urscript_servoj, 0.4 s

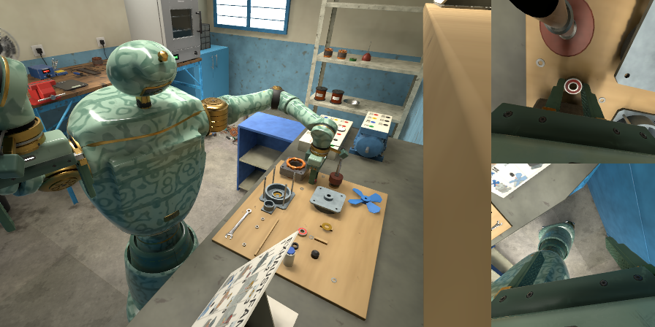R joints 154 64 -93 122 -105 148 -172, 318 -278 316, 0 0 -100, 0 -100 0, 110. L joints 99 92 -92 110 -124 103 3, 396 490 30, -1 1 -100, 28 -96 -1, 30. Torso joints 238. Base. Camera 777 -272 633, -59 59 -56, 69 72 3
servoj([2.6893, 1.1098, -1.6204, 2.1329, -1.8276, 2.5752, -3.0087]) # right
rq_move(0) # right
servoj([1.7338, 1.5994, -1.6095, 1.9281, -2.1693, 1.8032, 0.0470]) # left
rq_move(185) # left
set_torso([0.238])
set_base([0.000, 0.000, 0.0000])

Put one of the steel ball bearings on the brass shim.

servoj([1.7778, 1.6004, -1.5223, 1.9610, -2.2079, 1.9755, -0.0076]) # left
rq_move(194) # left
set_base([0.000, 0.000, 0.0001])
